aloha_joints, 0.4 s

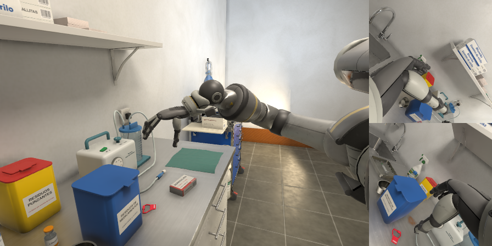R joints 89 63 -52 115 -106 59 -159, 624 -191 256, 31 19 -93, 80 48 37, 76, tips 13 -5 104, 18 84 106, 4 84 105, -11 84 102, -23 84 88. L joints 86 53 -4 121 74 -88 125, 524 235 515, 48 -88 -3, -84 -47 26, 81, tips 13 10 103, 18 -89 104, 3 -89 105, -11 -90 102, -24 -88 86. Torso joints 220. Camera 335 305 459, 38 -89 -26, -92 -38 -3
[1.509, 0.919, -0.064, 2.113, 1.290, -1.533, 2.174, 1.00, 0.013, 0.010, 0.103, 0.018, -0.089, 0.104, 0.003, -0.089, 0.105, -0.011, -0.090, 0.102, -0.024, -0.088, 0.086, 1.557, 1.097, -0.914, 2.012, -1.849, 1.023, -2.774, 0.95, 0.013, -0.005, 0.104, 0.018, 0.084, 0.106, 0.004, 0.084, 0.105, -0.011, 0.084, 0.102, -0.023, 0.084, 0.088, 0.220]

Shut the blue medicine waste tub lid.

done
